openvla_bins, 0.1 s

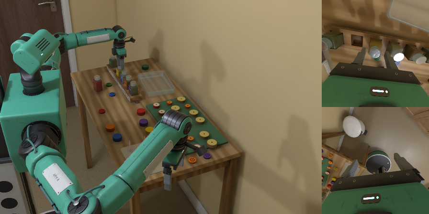R 45 223 1238, -1 83 55, -37 51 -78, 110. L -245 -254 2272, -1 83 55, 40 51 -76, 57. Base. Camera 1154, 1 -83 -55

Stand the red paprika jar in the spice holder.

128 128 128 128 128 128 255 119 126 116 128 150 142 147 128 128 128
